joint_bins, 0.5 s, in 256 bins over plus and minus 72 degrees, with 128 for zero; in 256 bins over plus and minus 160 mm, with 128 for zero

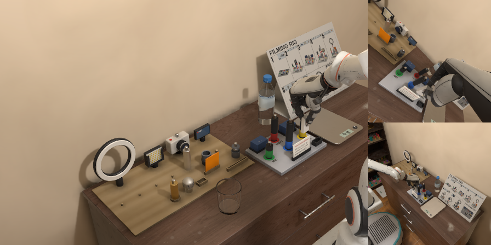R joints 41 -7 125 29 35 -82, 488 -274 975, 4 -19 -98, 100 2 4, 0, tips 21 52 176, 23 80 178, 9 64 89, -14 60 79, -31 59 72. Torso joints 442. Base. Camera -320 829 1862, 67 -49 -55, -62 -78 -7

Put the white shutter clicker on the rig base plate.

141 150 119 153 126 92 0 128 128 128 128 128 128 128 128 128 128 128 128 128 128 128 128 128 128 128
